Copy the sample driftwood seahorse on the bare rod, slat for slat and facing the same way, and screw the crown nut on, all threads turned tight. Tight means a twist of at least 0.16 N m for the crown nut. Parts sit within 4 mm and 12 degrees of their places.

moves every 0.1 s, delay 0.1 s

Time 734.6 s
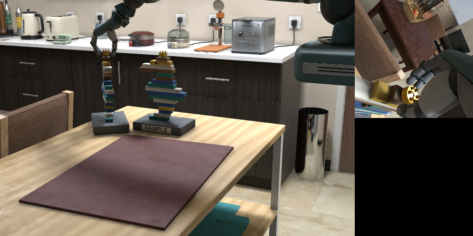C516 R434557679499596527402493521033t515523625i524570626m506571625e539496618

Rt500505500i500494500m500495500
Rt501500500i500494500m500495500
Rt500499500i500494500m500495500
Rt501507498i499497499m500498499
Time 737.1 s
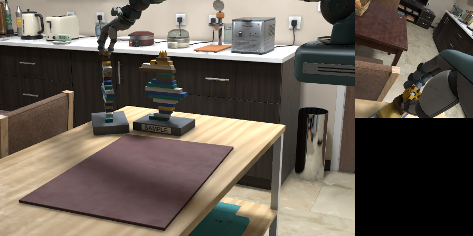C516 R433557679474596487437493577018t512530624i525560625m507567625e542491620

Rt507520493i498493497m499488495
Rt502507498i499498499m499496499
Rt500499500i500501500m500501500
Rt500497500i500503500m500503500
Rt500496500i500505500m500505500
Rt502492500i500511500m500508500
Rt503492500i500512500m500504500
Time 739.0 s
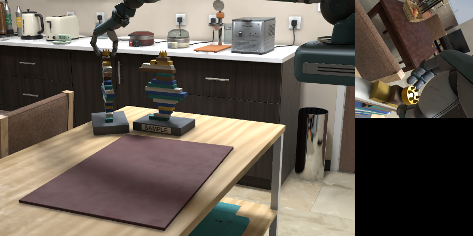C516 R434557679499596527402493521038t515520624i524573625m506574625e539496618

hold
Rt500504500i500496500m500495500
hold
Ri500496500m500495500
Rt500503500i500496500m500495500
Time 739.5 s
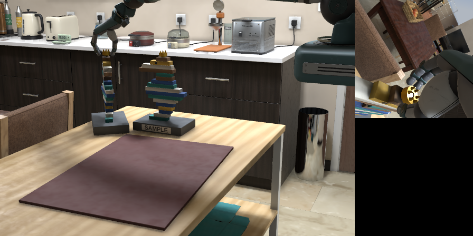C516 R434557679499596527402493521031t515523624i524569625m506569625e539496618

Ri500496500m500495500
Rt500503500i500496500m500495500
Rt500503501i500496501m500501500
Rt500499500i500496500
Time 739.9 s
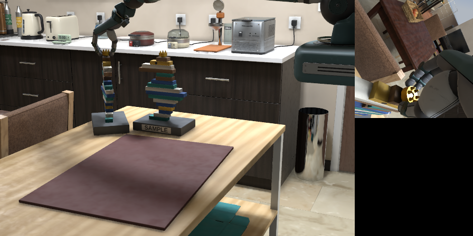C516 R434557679499596527402493521025t515525624i524565625m506566626e539496618

Rt500504499i500498499m500496498
Rt501514496i499494497m500489496
Rt501516496i499493497m500490497
Rt502517496i499492498m500491497
Rt502518495m500490497
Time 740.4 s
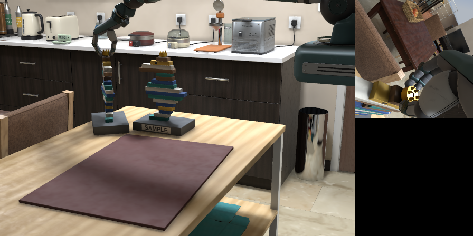C516 R434557679499596527402493521022t515527624i524564625m506565625e539496618

Rt502517495i498492498
hold
Rm499490496
R501500500499501500500
R500499501492509502500
R500499503486517505500t502518495i499491497m500489496
R501499503484521507500t504521493i499490496m500488495
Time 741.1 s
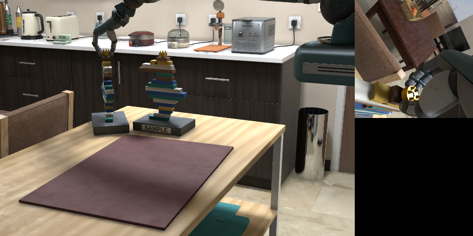C516 R434557679499597523404493526021t514528624i523564625m506565625e539498619

R501499503484522508500t506524492i498489496m500487494
R502499504485522509500t507525491m499486494
R502499503485522510500t509526491i498490497
R503499504486521512500t507524491m499485494
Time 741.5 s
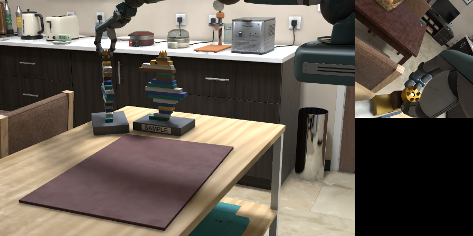C516 R433557679489599497421493560019t513529623i523561624m507565625e540498620

R504500504488519512500
R504500503493512508500
R503500503497505503500
Rt508523492m498483493
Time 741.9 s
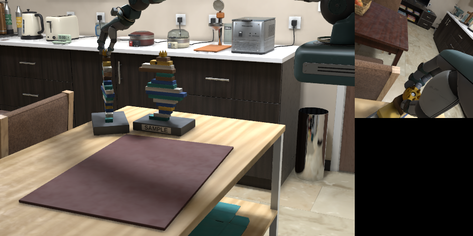C516 R433557679474596488436493577019t512530623i524561624m507566625e542491620

hold
Rt506517495i499494498m499487495
Rt502506499i500498500m500495499
Rt500499500i500501500m501501500
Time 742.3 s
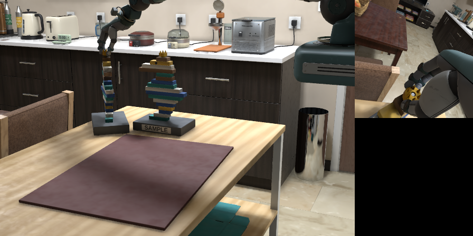C516 R433557679474596487437493577019t512529623i524561624m507566626e542491620

Rt500497500i500503500m500503500
R502500502t500496500i500505500m500505500
Rt501485500i500514500m499515499
Rt502486501i500518500m499512500
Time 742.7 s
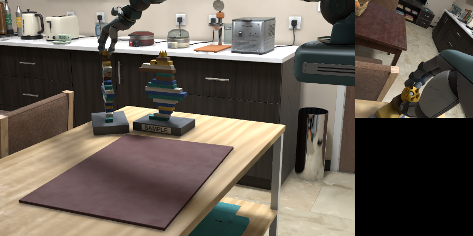C516 R434557680474596487438493578026t512526623i524565625m507569626e542491620

Rt502491501i499514500m499507500
Ri500505500m500501500
Rt501500500
hold
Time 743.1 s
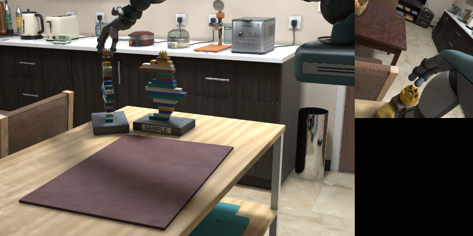C516 R434556680474596487437493578052t515513624i524581625m507580626e542491620

Ri500499500
R500499500
R500495500
R501491499
R502488498
R503486497
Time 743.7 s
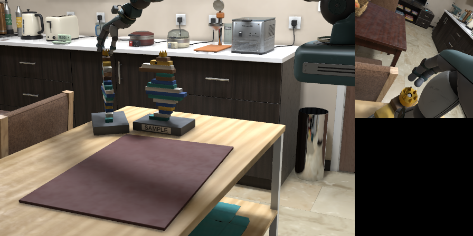C516 R434554679474596487437493578051t515514624i524580625m507580626e542488620

R507484494
R511482490
R517480485500499500500
R520482482
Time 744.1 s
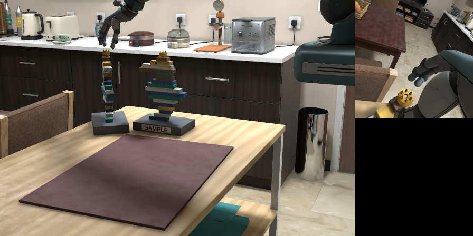C516 R438547676474596487437493578051t515514624i524580625m507580626e546475617

R514489487
R505496495
hold
hold
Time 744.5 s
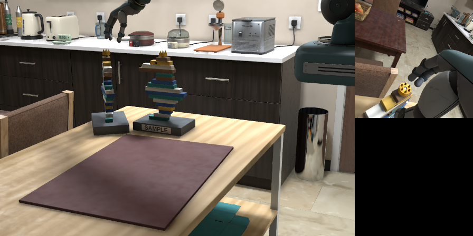C516 R443543672474596487437493577051t515514624i524580625m507580626e549468615

hold
Rt500497501i499504501m499495498
Rt500489501i496512501m498482488
Rt500481500i495519500m499469471
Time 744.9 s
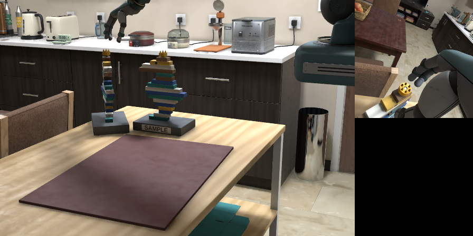C516 R443543672474596487437493577052t515513624i524581625m507579625e549469615

Rt500479498i494517499m500470458
Rt500484498i494514498m502484465
Rm501494479
Ri498503499m500499491
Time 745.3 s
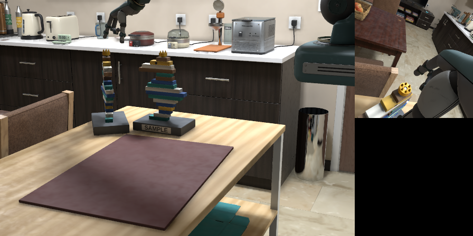C516 R443543672474596487437493577068t515491624i517603625m506545583e549469615

hold
R501500500t500504501i500498501
R512504490501498500500t500517502i500489502
R528509477503497500500t500516501i500489501
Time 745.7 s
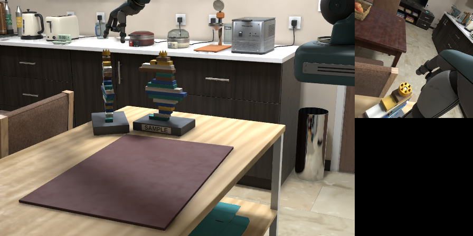C516 R443543672474596487437493577068t515490624i515604624m506544574e551466614

R535517471505494500500t500512500i500489500
R533528472508491499500t500509500
R525540478511489499500t500513500i500491499
R517546483512489499500t500514500i500489500
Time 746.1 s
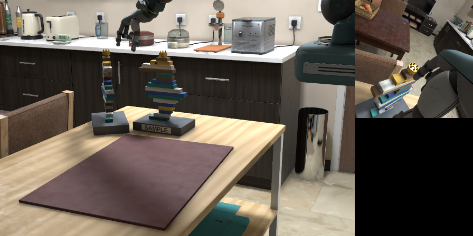C516 R456550661475596493430487570046t515506625i515590625m506544574e556457610

R512550488512489499500i500488500
R508552492513489499500t500509500i500488500
R504553496512491499500t500508500i500488500
R502553500511492499500t500509500i500488500
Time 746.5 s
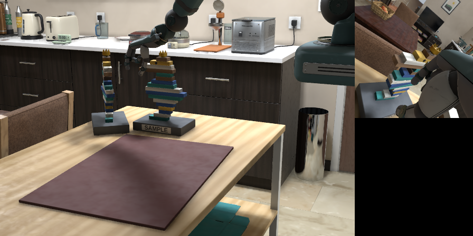C516 R462572657476597508419476554025t515520625i515577625m506544574e551463611

R500553502509494500500t500510500i500488500
R498552504508495500500t500511500i500488500
R498549506506497500500t500504499i500496499
R498544507504498500500t500501500i500498500
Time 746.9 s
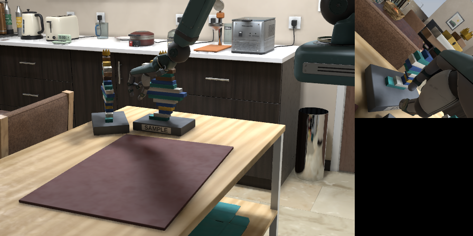C516 R462598658475595520414469541004t515533625i515560626m506544574e542484617

R498535507503499500500t501505498i501494498
R498527506t502515495i503484495m500500497
R499516503t500502500i500499500m501500500
R499506501t500505499i500496499m500500499
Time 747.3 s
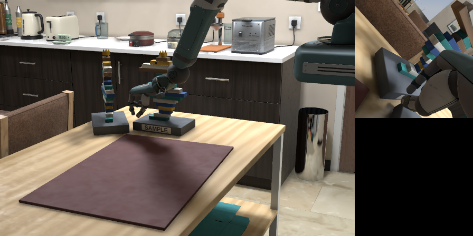C516 R461611661475594523413468539000t516539623i517553623m506544574e540495618

Rt499495502i499506502m500500502
Rt500502499i500498499m499500500
Rt500498501i500503501m500500501
R500504502t501505499i501495499m500500499
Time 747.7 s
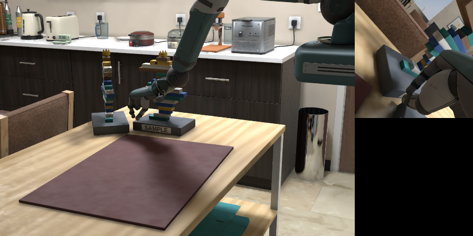C516 R461613661475594523414468539000t516539623i517554624m506544574e539496619

R499509503t501510497i502491497m500500497
R498513504t499498501i499503501m500500499
R497513504m500500502
R498513503
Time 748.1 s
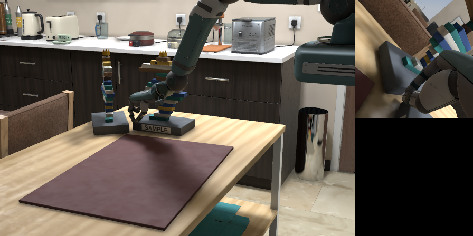C516 R460617662476594523414468539000t515540623i517554624m506544572e539500619

R499514502
R497510500t500499500
R495504498
R493500496
